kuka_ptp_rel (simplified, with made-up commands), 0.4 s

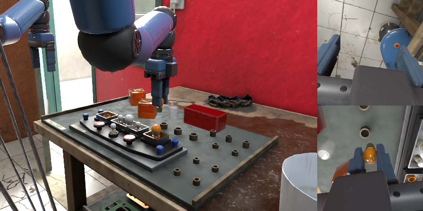R joints -22 12 91 0 -103 107, 476 -57 98, 0 0 -100, -100 -9 0, 22. L joints 35 8 104 0 -113 -35, 406 443 145, 0 0 -100, 0 -100 0, 94. Torso joints 710. Base. Camera -122 -510 320, 76 58 -30, 61 -79 3

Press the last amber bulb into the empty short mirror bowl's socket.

R: PTP_REL {A1 -10.67, A2 -2.54, A3 4.18, A4 0.06, A5 -1.65, A6 10.69}
R: GRIP(0.1)
L: PTP_REL {A1 -0.06, A2 -0.01, A3 0.03, A4 -0.03, A5 -0.01, A6 0.05}
